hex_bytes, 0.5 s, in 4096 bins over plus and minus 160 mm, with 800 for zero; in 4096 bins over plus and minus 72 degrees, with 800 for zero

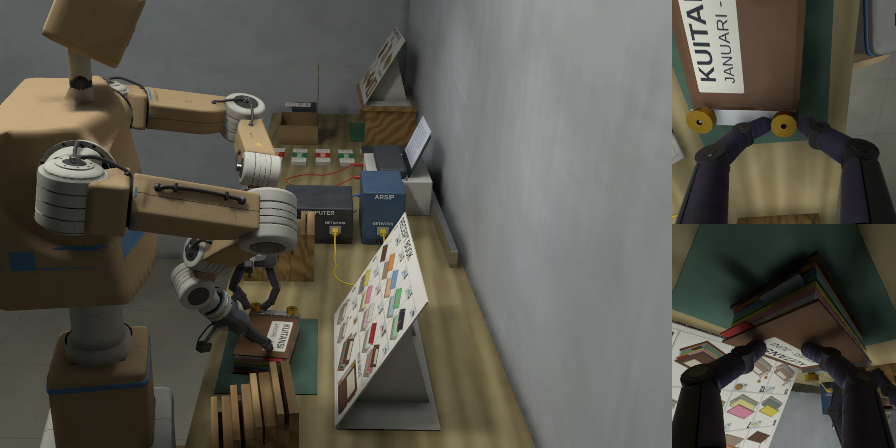R -135 794 1325, 46 76 46, -70 -1 72, 32, tips 0 -25 146, 0 24 147. L -157 782 1465, 0 100 0, -100 0 3, 23, tips 0 20 147, 0 -19 147. Base. Camera 859, 1 37 93, 100 -2 0

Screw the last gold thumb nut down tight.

800800800800800800B578008008008008008007F580080680680897FFA38006EA7A080092F76E800800800
